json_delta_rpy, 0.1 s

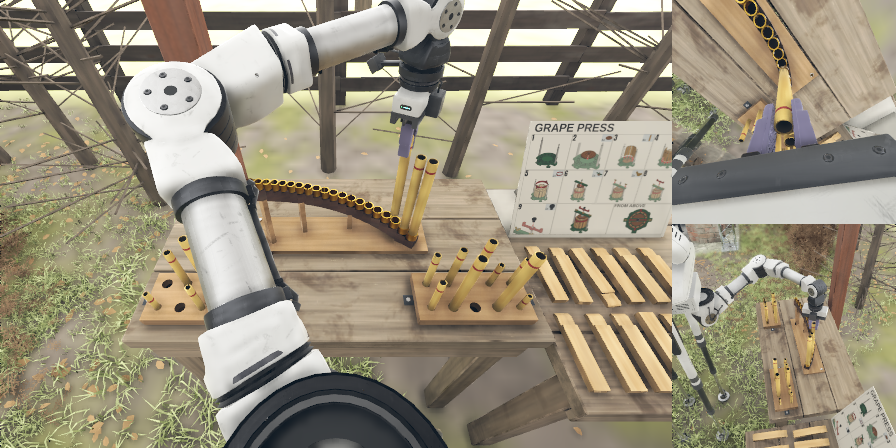R 755 -136 276, 0 -1 -100, 89 -46 1, 19. Base. Head 0 49. Camera 248 0 629, 66 0 -75, 0 -100 0

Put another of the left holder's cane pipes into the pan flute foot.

{"arm": {"position": {"x": 0.0, "y": -0.6, "z": -7.7}, "grip": 0.00}}
